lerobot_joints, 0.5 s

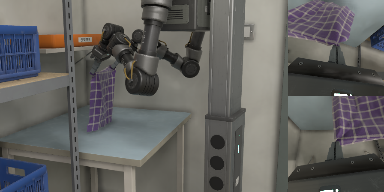R joints 12 3 -39 120 31 -84 -18, 512 -54 1073, 63 28 -72, -45 89 -5, 2. L joints 1 12 -20 137 0 -100 35, 445 196 1076, 58 -3 -82, -15 98 -14, 2. Torso joints 945. Base. Camera -532 1389 1236, 50 -85 -18, -86 -51 -1
{"right_j1.pos": 11.6, "right_j2.pos": 2.8, "right_j3.pos": -39.5, "right_j4.pos": 119.9, "right_j5.pos": 31.4, "right_j6.pos": -84.1, "right_j7.pos": -18.3, "right_grip.pos": 2, "left_j1.pos": 1.2, "left_j2.pos": 12.0, "left_j3.pos": -20.3, "left_j4.pos": 136.7, "left_j5.pos": -0.3, "left_j6.pos": -100.0, "left_j7.pos": 35.4, "left_grip.pos": 2, "t1.pos": 945.2, "forward.pos": 0.0, "left.pos": 0.0, "turn_left.pos": 0.0}

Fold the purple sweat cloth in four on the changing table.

{"right_j1.pos": 5.9, "right_j2.pos": 2.9, "right_j3.pos": -36.9, "right_j4.pos": 122.8, "right_j5.pos": 30.6, "right_j6.pos": -91.3, "right_j7.pos": -18.7, "right_grip.pos": 1, "left_j1.pos": -5.5, "left_j2.pos": 11.8, "left_j3.pos": -22.0, "left_j4.pos": 138.3, "left_j5.pos": -0.1, "left_j6.pos": -100.9, "left_j7.pos": 37.8, "left_grip.pos": 0, "t1.pos": 945.2, "forward.pos": 0.1, "left.pos": 0.0, "turn_left.pos": 0.0}
